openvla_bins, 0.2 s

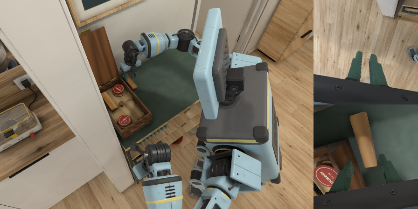R -154 -161 1269, -9 59 80, 82 -41 39, 52. L -63 285 857, -32 59 75, 76 -31 57, 16. Base. Camera 1918, 0 -53 -85

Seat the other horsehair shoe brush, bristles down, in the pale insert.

125 130 133 129 127 126 120 128 128 128 128 128 128 36 128 128 128
